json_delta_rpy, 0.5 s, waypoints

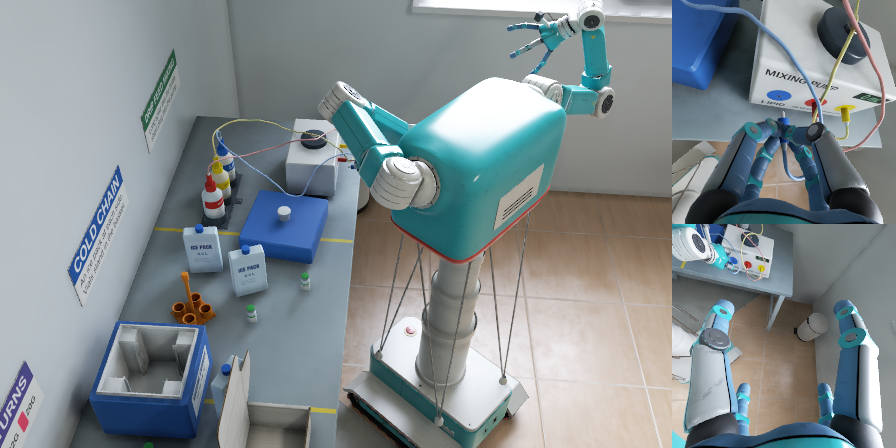R 179 -438 411, 67 34 -67, 18 -94 -29, 126, tips 0 -73 123, 72 0 123, 0 72 123, -72 0 123. L 409 1 107, 68 26 -68, 71 -3 70, 3, tips 0 3 120, 6 0 121, 0 -14 121, -14 0 122. Base. Camera -698 1227 1485, 50 -51 -70, -71 -70 0

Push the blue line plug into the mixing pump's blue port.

{"right": {"position": {"x": 0.0, "y": 0.5, "z": 0.2}, "rotation": {"roll": 0.0, "pitch": -0.1, "yaw": 0.0}, "ring": {"ring_x": 0.1, "ring_y": 0.0, "ring_z": 0.0}}, "left": {"position": {"x": 20.0, "y": 9.3, "z": -37.3}, "rotation": {"roll": 0.2, "pitch": 0.4, "yaw": -1.6}, "grip": 0.00, "thumb": {"thumb_x": 0.0, "thumb_y": -8.2, "thumb_z": -5.1}, "index": {"index_x": -18.0, "index_y": 0.0, "index_z": -12.0}, "middle": {"middle_x": 1.0, "middle_y": 18.0, "middle_z": -10.0}, "ring": {"ring_x": 19.0, "ring_y": -1.0, "ring_z": -11.9}}}
